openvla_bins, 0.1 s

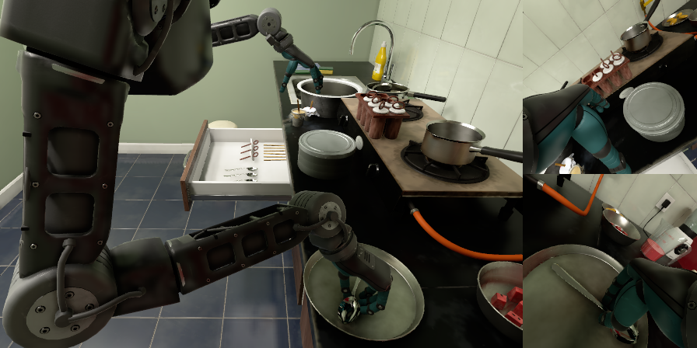R 193 237 598, -1 84 54, 96 16 -24, 12, tips 15 23 124, 21 51 125, 4 49 125, -13 51 122. L 127 -276 1005, -1 84 54, -100 -2 1, 96, tips 15 12 123, 21 -106 124, 4 -106 125, -13 -107 122. Base. Camera 682, 1 -84 -54

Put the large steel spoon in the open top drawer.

128 128 128 128 128 128 0 128 129 128 128 128 128 128 127 128 128 128 128 128 128 128 128 128 128 255 128 128 128 128 128 128 128 128 128 128 128 128 128 128 128
